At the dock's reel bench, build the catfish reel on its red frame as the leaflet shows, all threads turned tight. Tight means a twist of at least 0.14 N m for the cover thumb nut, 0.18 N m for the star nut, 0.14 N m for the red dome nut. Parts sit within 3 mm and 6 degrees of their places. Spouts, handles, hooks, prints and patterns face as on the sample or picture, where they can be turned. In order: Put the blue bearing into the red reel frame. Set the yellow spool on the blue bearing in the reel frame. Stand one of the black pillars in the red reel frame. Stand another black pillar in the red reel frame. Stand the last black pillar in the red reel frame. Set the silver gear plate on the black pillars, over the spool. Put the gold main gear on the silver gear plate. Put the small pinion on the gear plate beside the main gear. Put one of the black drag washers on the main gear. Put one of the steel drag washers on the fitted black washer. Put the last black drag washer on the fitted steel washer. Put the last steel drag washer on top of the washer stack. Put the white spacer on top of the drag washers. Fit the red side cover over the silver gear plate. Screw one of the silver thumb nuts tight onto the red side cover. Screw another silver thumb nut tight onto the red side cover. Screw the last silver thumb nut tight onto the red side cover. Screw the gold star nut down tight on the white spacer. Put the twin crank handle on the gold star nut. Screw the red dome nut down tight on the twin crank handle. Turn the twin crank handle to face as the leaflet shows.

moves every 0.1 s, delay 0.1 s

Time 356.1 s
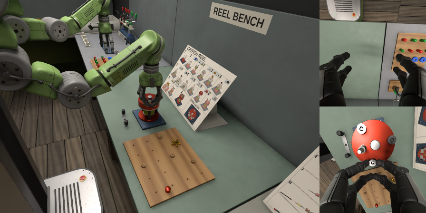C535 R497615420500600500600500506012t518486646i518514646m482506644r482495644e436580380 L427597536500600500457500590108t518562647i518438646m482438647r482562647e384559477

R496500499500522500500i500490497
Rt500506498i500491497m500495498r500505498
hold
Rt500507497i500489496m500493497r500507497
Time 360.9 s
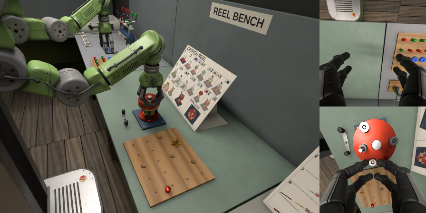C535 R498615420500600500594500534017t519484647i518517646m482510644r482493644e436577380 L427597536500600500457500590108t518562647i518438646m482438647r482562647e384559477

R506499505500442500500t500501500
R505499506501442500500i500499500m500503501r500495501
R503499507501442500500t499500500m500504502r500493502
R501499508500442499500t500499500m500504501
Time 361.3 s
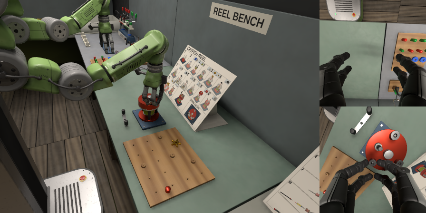C535 R501615422500600500534500594016t519484647i518517646m482511644r482491644e438573381 L427597536500600500457500590108t518562647i518438646m482438647r482562647e384559477

R499499508500446499500
R498499504500466500500
Rm500501500r500499500
R499500499500498500500m500502501r500498500
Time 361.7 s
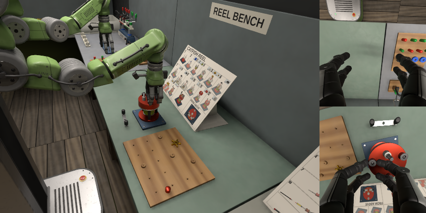C535 R501615425500600500473500596017t519483647i518516646m482514645r482486646e439570383 L427597536500600500457500590108t518562647i518438646m482438647r482562647e384559477

hold
hold
R500499499500503500500t500503500i500497500m500499501r500501501
R500499498500508500500t500503499i500495498m500496499r500503499
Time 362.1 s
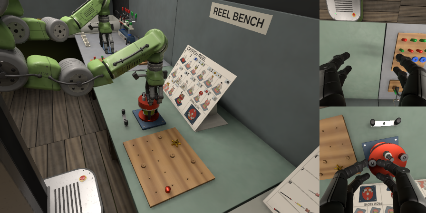C535 R501615425500600500473500596017t519483647i518516646m482516646r482485646e439570383 L427597536500600500457500590108t518562647i518438646m482438647r482562647e384559477

R500499494500527500500t500512495i500483493m500484493r500515494e499498498 Le501501501
R499500491500547500500t500519491i500474487m500474487r500525487e498502496
R498500490501556500500t500519491i500473486m500477488r500523488e497506496
R496499490500558500500t500518492i500473487m500483492r500517492
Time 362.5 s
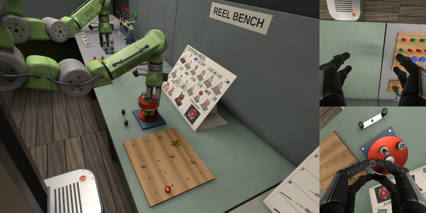C535 R501615423500600500521500598011t519486646i518514646m482505642r482494642e439570382 L427597536500600500457500590108t518562647i518438646m482438647r482562647e384560477

R495499491500558500500t500517492i500475488m500485492r500516492
R493499492500558500500t500515493i500476489m500486493r500514493
R492499494500558500500t500514494i500478490m500488494r500513494
R491499496500558500500t500513495i500479491m500489495r500511495
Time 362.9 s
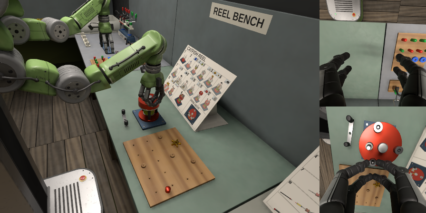C535 R499615420500600500588500547011t519487646i518514646m482505643r482494643e437575380 L427597536500600500457500590108t518562647i518438646m482438647r482562647e384560477

R490499497500558500500t500513495i500480491m500490495r500510495
R491499499500554500500t500512495i500481492m500491496r500509496
R494499500500534500500t500511496i500483493m500493497r500508497
R497499499500512500500t500510496i500485494m500494498r500506498
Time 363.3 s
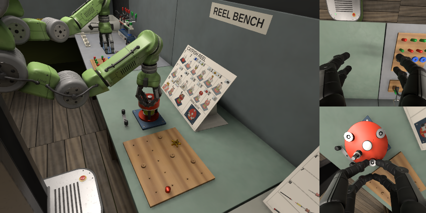C535 R495615420501600500595499470012t519486646i518514646m482505643r482494643e435579379 L427597536500600500457500590108t518562647i518438646m482438647r482562647e384560477

Rt500509496i500486494m500495498r500505498
Rt500508496i500487495m500497498r500504498
Rt500506498i500491497m500498499r500503499
R500500498500498500500t500502500i500497499m500499500r500501500
R501500498500492500500t500499500i500501500m500499500r500499500
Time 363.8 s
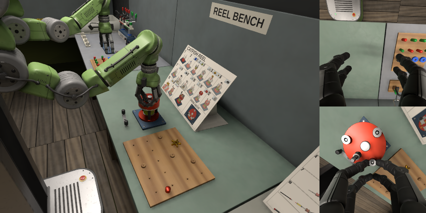C535 R495615420501600500594499465013t519485646i518514646m482506643r482493644e435580380 L427597536500600500457500590108t518562647i518438646m482438647r482562647e384560477

R503500498500473500500m500501500r500499500
R506500498500453500500t500499500i500502500m500502500r500498500
R508500499500443500500t500499500
R509499501500442500500
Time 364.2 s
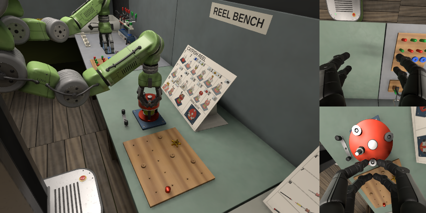C535 R497615419500600500599500514017t519484647i518517647m482508644r482492644e435578380 L427597536500600500457500590108t518562647i518438646m482438647r482562647e384560477

R508499504500442500500
R506499506500442500500
R504499507500442500500m500505501r500496501
R502499507500442500500m500506502r500494502
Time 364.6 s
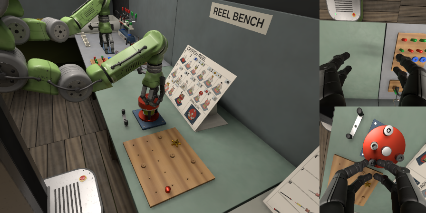C535 R501615422500600500554500584017t519483647i518517647m482509644r482491644e438574381 L427597536500600500457500590108t518562647i518438646m482438647r482562647e384560477

R501499508501442500500
R499499507501446500500m500504501r500496501
R499499504500466500500e499489501 Le501501501
hold
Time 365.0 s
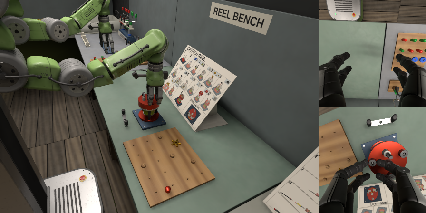C535 R501615425500600500477500597017t519483647i518517646m482515646r482485646e439570383 L427597536500600500457500590108t518562647i518438646m482438647r482562647e384560477

R499500499m500501501r500499501
Rm500501501r500499501
Rt500503500i500497500m500499501r500501501
R499499499500502499500t500504499i500495499m500496499r500505499
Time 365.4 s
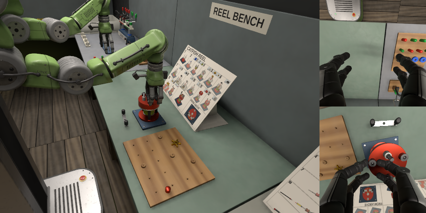C535 R501615425500600500473500596017t519483647i518517646m482516647r482484647e439568383 L427597536500600500457500590108t518562647i518438646m482438647r482562647e385560477

R500499498500507500500t500511496i500484494m500484494r500516494
R500499495501527500500t500518492i500475488m500475488r500525488
R500499491501547500500m500479489
R498499490500556500500t500516493i500478490m500486493r500513493
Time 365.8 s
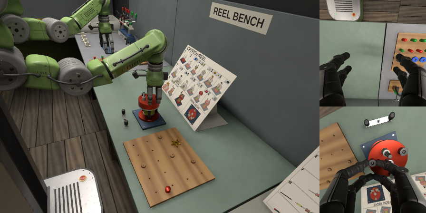C535 R501615424500600500500500600011t519486646i518514646m482506643r482495643e439569382 L427597536500600500457500590108t518562647i518438646m482438647r482562647e385560477

R496499490500558500500t500513494i500481492m500490495r500510495
R494499491500558500500t500511496i500484494m500492497r500508497
R493499492500558500500t500510496i500485494m500494498r500506498
R492499494500558501500t500509497i500486495m500495498r500505498
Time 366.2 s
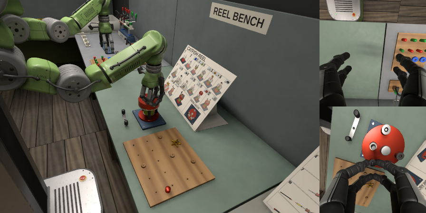C535 R500615421501600500576499565012t519486646i518514646m482506643r482494643e437574380 L427597536500600500457500590108t518562647i518438646m482438647r482562647e384560477

R491499496500558501500t500508497i500488495m500497498r500503498
R491499497500558500500t500506497i500490496m500498499r500501499
R491499499500554500500t500506498i500491497m500500501r500499500
R494499500500534500500t500505498i500492497
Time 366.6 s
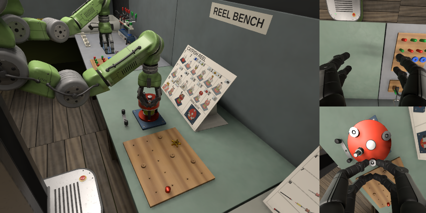C535 R496615420500600500599500485013t519485647i518514646m482507644r482493644e435578380 L427597536500600500457500590108t518562647i518438646m482438647r482562647e384560477

R497500499500512500500t500507498i500491497m500499500r500502500
Rr500502500
Rt499506498i500492497m500499499r500501500
Rt500504499i500494498m500500499
R500499498500498500500t500501499i500498499m500499500
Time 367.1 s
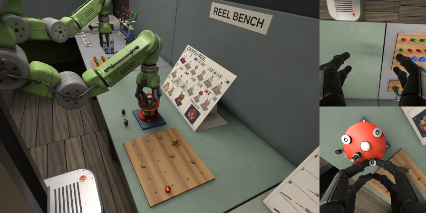C535 R495615420500600500594500465013t519486647i518515647m482507644r482493644e435580380 L427597536500600500457500590108t518562647i518438646m482438647r482562647e385560477

R500499498500493500500t500499500i500501500m500500501r500499500
R503500498500473500500t500499500m500501501r500498500
R507500498500453500500t500498500i500502500m500502500r500497500
R508499499500444500500t500498500i500502500m500503500
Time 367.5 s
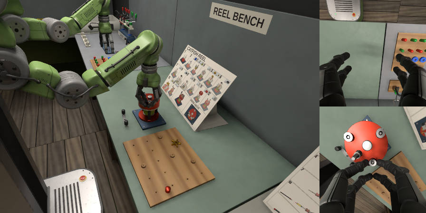C535 R496615420500600500599500483016t519484647i518516647m482508645r482492644e435579380 L427597536500600500457500590108t518562647i518438646m482438647r482562647e385560477

R508499501500442500500r500498500
R508500504500442500500i500500499m500505501r500496501
R506499506500442500500t500501500i500499500m500505501r500495502
R504499506501442500500m500505501r500495502
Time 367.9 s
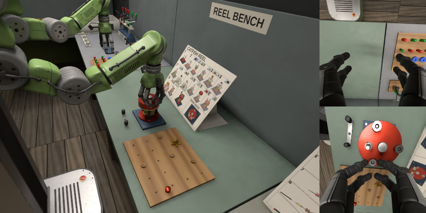C535 R500616420500600500578500562019t519482647i518518647m482511645r482489644e438575381 L427597536500600500457500590108t518562647i518438646m482438647r482562647e385560477

R503499507501442500500m500504501r500496501
R501499507500442499500
R500499507500446499500
R499500505500466500500
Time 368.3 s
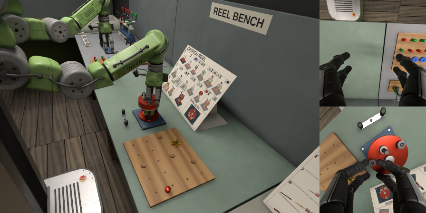C535 R501615424500600500503500600017t519483647i518517647m482516646r482484646e439572382 L427597536500600500457500590108t518562647i518438646m482438647r482562647e385560477

R499500501500487500500
R499499499
hold
Rt500503499i500497499m500498500r500502500
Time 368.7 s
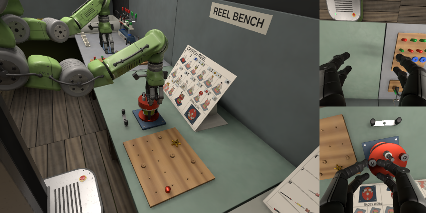C535 R501615425500600500472500596017t519483647i518517647m482516646r482484646e439570383 L427597536500600500457500590108t518562647i518438646m482438647r482562647e385560477

R499500498500503500500t500504499i500495498m500496499r500503499
R499500498500508500500t500511496i500485494m500486495r500513495
R500499495500527500500t500517493i500475489m500477489r500522490
R500499492500547500500t500519490i500473486m500477487r500523488
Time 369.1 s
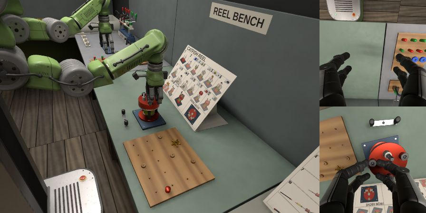C535 R501616425500600500477500597013t519485646i518515646m482512645r482488645e439571383 L427597536500600500457500590108t518562647i518438646m482438647r482562647e385560477

R498499490501556500500t500518491i500475488m500485492r500516492
R496499490501558500500t500516493i500478491m500488495r500512495
R494499491500558500500t500514494i500480491m500490496r500510496
R493499493500558500500t500513495i500480492m500491496r500509496
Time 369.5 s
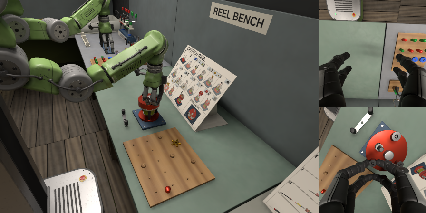C535 R501616422500600501551499586011t519487646i518514646m482505642r482494642e438575381 L427597536500600500457500590108t518562647i518438646m482438647r482562647e385560477

R492499494500558500500t500512496i500482493m500492497r500508497
R491499496500558501500t500511496i500484494m500494498r500506498
R491499498500558501500t500510496i500486494m500496498r500504498
R491500499500554500500t500507497i500489496m500498499r500501499
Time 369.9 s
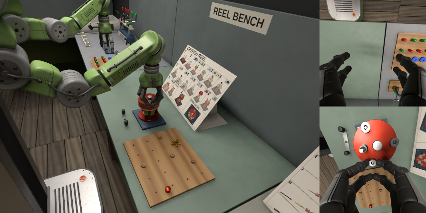C535 R497615420500600500599500517012t519486647i518514646m482506643r482494643e436579380 L427597536500600500457500590108t518562647i518438646m482438647r482562647e384560477

R494500499500534500500t500506497i500492497m500501500r500499500
R498499499t500505498i500494498m500503501r500497501
R499499499500502500500t500505498
Rt500507498i500492497m500499500r500501500
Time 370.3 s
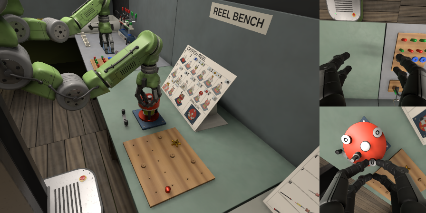C535 R495616420500600500594500465013t519485647i518515647m482507644r482492644e435581380 L427597536500600500457500590108t518562647i518438646m482438647r482562647e385560477

Rt500508497i500490496m500497499r500503499
R499499498500499500500t500506498i500492497
R500499498500498500500t500502499i500497499m500501500r500499500
R501500498500493500500t500499500i500501500m500502500r500498500
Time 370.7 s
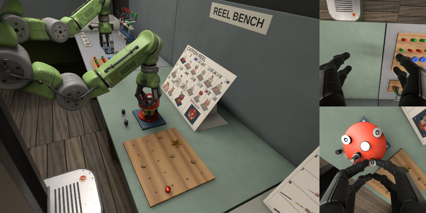C535 R495615420500600500594500465013t519486647i518515647m482507644r482493644e435581380 L427597536500600500457500590108t518562647i518438646m482438647r482562647e385560477

R503500498500473500500t500498500i500502500m500503500r500497500
R507499498500453500500t500498500i500502500m500503501r500497501
R508499499500444500500
R508499501500442500500m500502500r500498500
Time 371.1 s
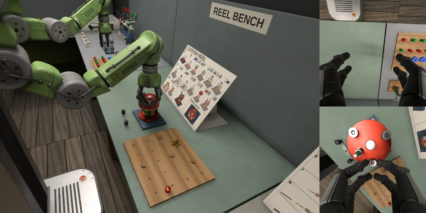C535 R497616419500600500600500503017t519483647i518517647m482509644r482490644e436580380 L427597536500600500457500590108t518562647i518438646m482438647r482562647e385560477

R507500503500442500500m500504501r500497501
R506499505500442500500m500504501r500497501
R504499507500442500500r500497502
R503499508501442500500m500503501
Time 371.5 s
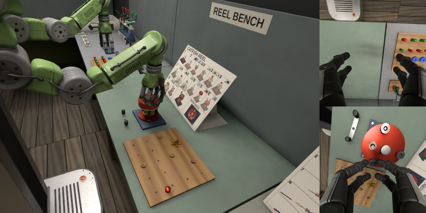C535 R500616421500600500563500578018t519483647i518517647m482513645r482487645e438576381 L428597536500600500457500590108t518562647i518438646m482438647r482562647e385560477

R501499508501442500500r500498501
R499499507500446499500m500502501r500498500
R498500504500466499500
hold
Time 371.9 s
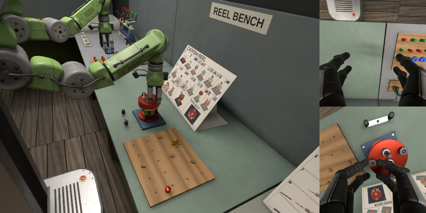C535 R501615425500600500483500599018t519483647i518517647m482515646r482485646e439572383 L427597536500600500457500590108t518562647i518438646m482438647r482562647e385560477

Rm500501500e500489500
Re500489500
hold
Re500494500 Le501501501
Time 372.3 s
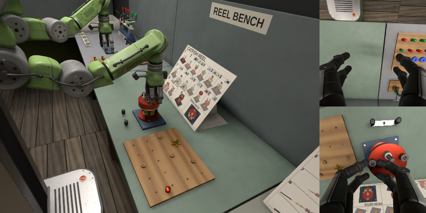C535 R501616425500600500473500596018t519483647i518517647m482516646r482484646e439571383 L427597536500600500457500590108t518562647i518438646m482438647r482562647e385560477

hold
R499499499
Rt500504499i500497500m500498500r500502500
R500499499500502500500i500496499m500496499r500503499
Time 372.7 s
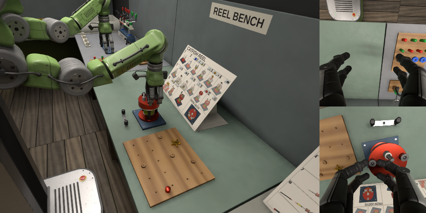C535 R501616425500600500473500596018t519483647i518517647m482517646r482484646e439570383 L427597536500600500457500590108t518562647i518438646m482438647r482562647e385560477

R500499498500507500500t500512496i500484494m500484494r500515495
R500499495500526500500t500519491i500473487m500474487r500525488
R499499491500547500500t500521489i500471484m500474486r500525486
R498499490501556500500t500519491i500473487m500483492r500517491
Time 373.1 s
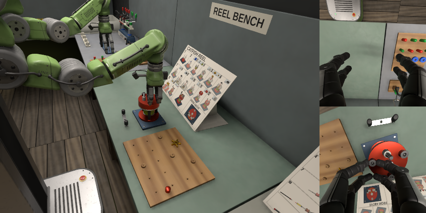C535 R501616425500600500490500600012t519486646i518514646m482506642r482494643e439570382 L427597536500600500457500590108t518562647i518438646m482438647r482562647e385560477

R496499490501558500500t500516493i500477489m500487494r500513494
R494499491500558500500t500514494i500479490m500489495r500511495
R493499493500558500500t500513495i500480492m500491496r500510496
R492499494500558501500t500512496i500482493m500492497r500508497
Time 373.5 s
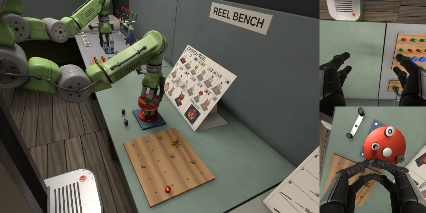C535 R500616421501600500568499573011t519487646i518514646m482505643r482494643e437575381 L427597536500600500457500590108t518562647i518438646m482438647r482562647e385560477

R491499496500558501500t500511495i500484493m500494497r500507497
R491499498500558500500t500509496i500486494m500496498r500505498
R491499499500554500500t500507497i500489496m500498499r500502499
R494499499500534500500t500506498i500491497m500500501r500501500
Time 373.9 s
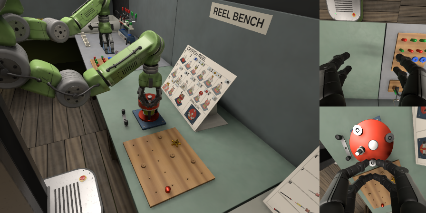C535 R497615420500600500600500495012t519486646i518514646m482506643r482494643e435579380 L427597536500600500457500590108t518562647i518438646m482438647r482562647e385560477

R498500499500512500500r500500501
Ri500492497
Rt500506498m500501500r500499500
Rt500504499i500495499
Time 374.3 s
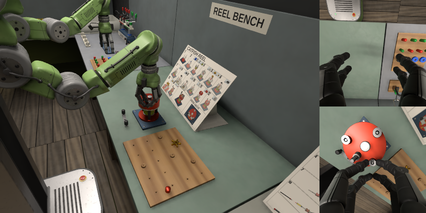C535 R495616420500600500594500465013t519485647i518514647m482507645r482492645e435580380 L427597536500600500457500590108t518562647i518438646m482438647r482562647e385560477

R500499498500498500500t500501500i500498500
R500499498500493500500t500499500i500501500
R503500498500473500500m500501500r500499500
R507500498500453500500t500498499i500502499m500502500r500498500
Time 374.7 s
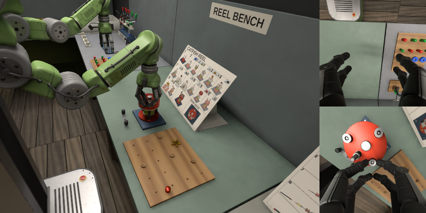C535 R496615420500600500597500475015t519484647i518516647m482508644r482492644e435580380 L427597536500600500457500590108t518562647i518438646m482438647r482562647e385560477

R508499499500444500500m500503500r500497500
R508499501500443500500i500502500
R507499503500442500500i500501500m500504501r500496501
R506499505500442500500m500504501r500496501
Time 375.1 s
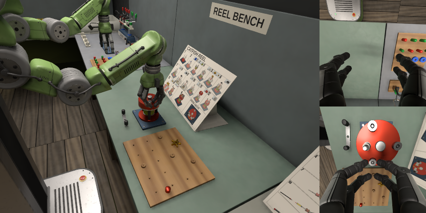C535 R499616420500600500585500553019t519482646i518517646m482510644r482489644e437577380 L427597536500600500457500590108t518562647i518438646m482438647r482562647e385560477

R504500507500442500500i500499500m500505502r500496502
R503500508501442500500t500501500r500496501
R501499508501442500500m500503501r500497501
R499498507500446499500
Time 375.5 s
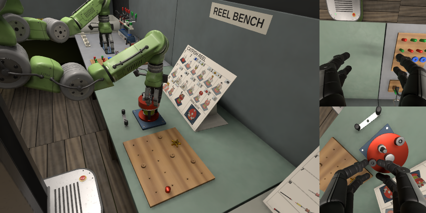C535 R501616423500600500514500599018t519483646i518517646m482515646r482485646e439573382 L427597536500600500457500590108t518562647i518438646m482438647r482562647e385560477

R498499504500466499500
R499500501500488500500
R499499499500498500500
R499499499
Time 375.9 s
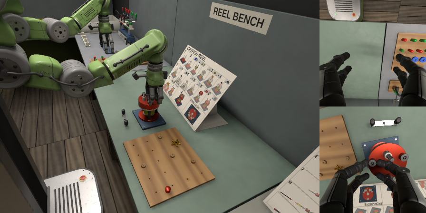C535 R501616425500600500473500596017t519483646i518517646m482516646r482484646e439571383 L427597536500600500457500590108t518562647i518438646m482438647r482562647e385560477

Rt500502500i500498500m500498500r500502500
R500500499500502500500t500503499i500496499m500496499r500504499
R500499498500508500500t500513495i500481492m500481492r500518493
R500499494501527500500t500522489i500469483m500469483r500530484
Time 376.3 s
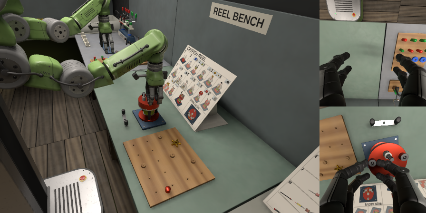C535 R501616425500600500475500597014t519484646i518515646m482514646r482486646e439571383 L427597536500600500457500590108t518562647i518438646m482438647r482562647e385560477

R500499491501547500500t500524488i500467481m500471483r500529483
R498499490500556500500t500522489i500469483m500479488r500522488
R496499490500558500500t500519491i500472485m500482490r500519490
R495499491500558500500t500517492i500474487m500484492r500516492
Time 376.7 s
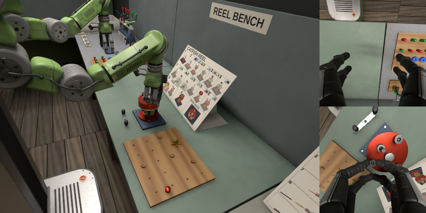C535 R501616422500600500541500591011t519487645i518514646m482505642r482495642e439574382 L427597536500600500457500590108t518562647i518438646m482438647r482562647e385560477

R493499492500558501500t500516493i500476489m500486493r500514493
R492499494500558501500t500515494i500477490m500487494r500513494
R491499496500558500500t500514494i500478490m500488494r500512494
R490499497500558500500t500513494i500480491m500489495r500511495
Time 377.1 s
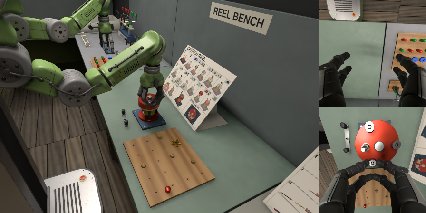C535 R498616420500600500596500527011t519486646i518514646m482505643r482494643e437578380 L427597536500600500457500590108t518562647i518438646m482438647r482562647e385560477

R491499499500554500500t500512495i500482492m500491496r500509496
R494499500500534500500i500483493m500492497r500508497
R497499499500512500500t499511496i500484494m500493497r500507497
Rt499510496i500485494m500494497r500506497
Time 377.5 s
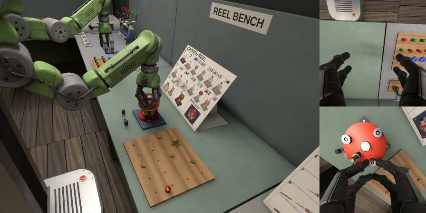C535 R495616420501600500594499466012t519486646i518514646m482505643r482494643e435581380 L427597536500600500457500590108t518562647i518438646m482438647r482562647e385560477

Rt500509496i500486494m500495497r500505497
Rt500507497i500490496m500497498r500504498
R499499498500498500500t500502499i500496499m500499500r500501500
R500499498500492500500t500499500i500501500m500500501r500500501
R504499497500473500500t500499500i500501500m500501500r500499500
